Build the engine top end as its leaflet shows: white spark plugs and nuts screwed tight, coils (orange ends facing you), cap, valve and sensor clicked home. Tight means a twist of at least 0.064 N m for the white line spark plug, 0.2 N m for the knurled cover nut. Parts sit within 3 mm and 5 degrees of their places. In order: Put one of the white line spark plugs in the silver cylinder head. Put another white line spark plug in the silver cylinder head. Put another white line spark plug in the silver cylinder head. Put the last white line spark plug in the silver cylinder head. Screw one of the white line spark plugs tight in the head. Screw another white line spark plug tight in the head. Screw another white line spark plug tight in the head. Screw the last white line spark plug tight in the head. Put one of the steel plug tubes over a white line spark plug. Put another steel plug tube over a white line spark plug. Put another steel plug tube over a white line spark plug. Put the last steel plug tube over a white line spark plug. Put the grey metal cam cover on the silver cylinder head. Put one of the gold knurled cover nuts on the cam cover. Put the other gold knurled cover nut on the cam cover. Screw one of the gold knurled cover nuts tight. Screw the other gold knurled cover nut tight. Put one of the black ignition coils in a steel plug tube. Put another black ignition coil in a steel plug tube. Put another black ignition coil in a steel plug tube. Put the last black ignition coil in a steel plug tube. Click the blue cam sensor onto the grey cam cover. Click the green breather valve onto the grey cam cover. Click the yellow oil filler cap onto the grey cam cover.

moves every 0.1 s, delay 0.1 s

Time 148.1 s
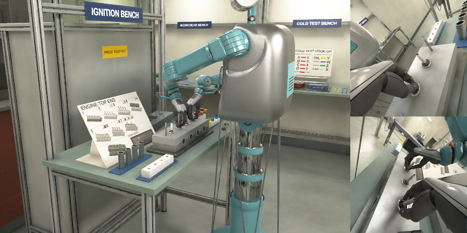C514 R527616697500600500424500435019t515529624i524563625m506564625e607558744 L507616659501600500446501584000t528456622i524444626m506450623e500542618

Rt500503501i500501500
Ri500501500
Rt500503500i500502500
Rt500505500
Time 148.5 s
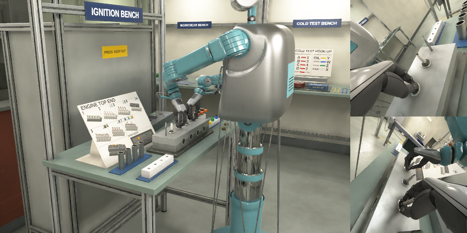C514 R527616697500600500424500435016t515533625i524562625m506565625e607558744 L507616659501600500446501584000t528456622i524444626m506450623e500542618

Rt500505500
Rt500502499i500499500
Rt500507497i499496499m500497499
Rt501514495i499493498m500494498
Rt502520493i499491497m499491497
Rt502519493
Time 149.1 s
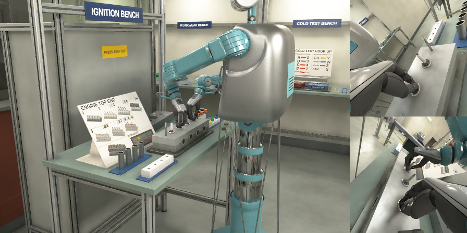C514 R527616697500600500424500435009t515536624i523560625m506561624e608558744 L507616659501600500446501584000t528456622i524444626m506450623e500542618

R498499498500503500500t502519493i498491497m500495498
R499499497500520500500e513515488
R499500497500541500500i498490497m500497499
R499499498500554501500
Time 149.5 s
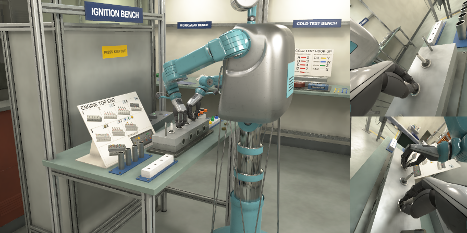C514 R527616697501600500413501451006t514537624i523559625m506558623e610560743 L507616659501600500446501584000t528456622i524444626m506450623e500542618

R499499498500558501500t505519493i499492497
R498499499501558501500t506519493i498491497m500495499
R498499500501557501500
R498498500501558501500t509518493m500494498
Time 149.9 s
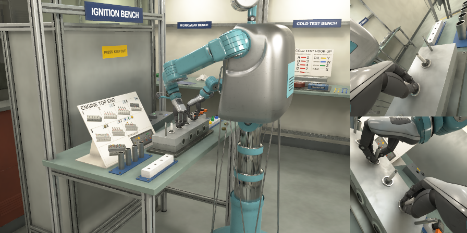C514 R527616696501600499405501530004t510539623i524557624m506558624e616575724 L507616659501600500446500584000t528456622i524444626m506450623e500542618

R499498501501556500500e478519442
R500498501501537500500
R501498502501515500500t513517493m500492496
hold
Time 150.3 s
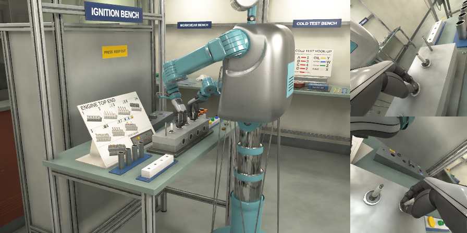C514 R527616696500600499441501581002t508541622i524556624m506560624e609584702 L507616659501600500446501584000t528456622i524444626m506450623e500542619

R501499502501501500500t515516494m499491495
hold
Rt512513496i498494498m499492497 Lt492486494
Rt505505499i499497499m500497499 Lt492492497i498508497m500500499
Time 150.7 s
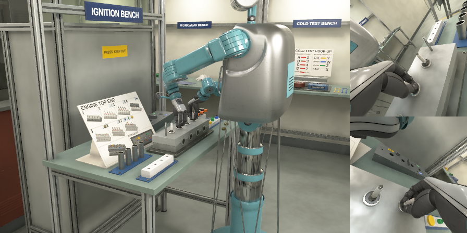C514 R527616696500600500442500581003t509541622i524557625m506559624e609584702 L507616659501600500446501584000t528456622i524444626m506450623e500542618

R500499501t499500500i500499500m501502501 Lt490504500i499499499m501491501
Rt498500499i500500499m501504501 Lt488514502i501491500m501486502
Rt499499499i500501499m501505501 Lt488515502i500491500m501485503
Rt500499499i500502499m500504500 Lt489515502i500492500m501486503
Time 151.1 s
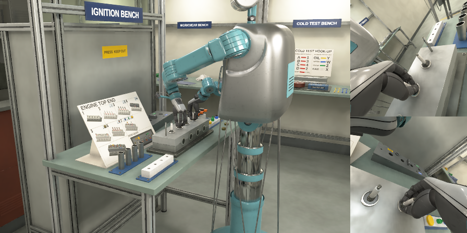C514 R527616696500600500442500581006t508539623i525559625m506560624e609584702 L506616659501600500446501584007t522463623i524439625m506442624e500541618

Rt501494500i500505500m500506500 Lt493509501i499497500m500493501
Rt504490502i500506501m500504501 Lt498502500m500499500
Rt505492502m500502501 L500500500t500499500i500501500
Rt505495502i499502501 Lm500502500
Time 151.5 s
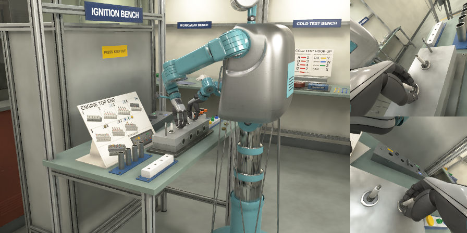C514 R527616696500600500442500581019t510532623i525564625m507566625e609584702 L506616659500600500445500584025t514474625i524434626m506433626e500541618

R500499500 L500499500
R500489500t502499500 L500489500t501499500
R500477500 L500477500
R500470500e489498504 L500471500
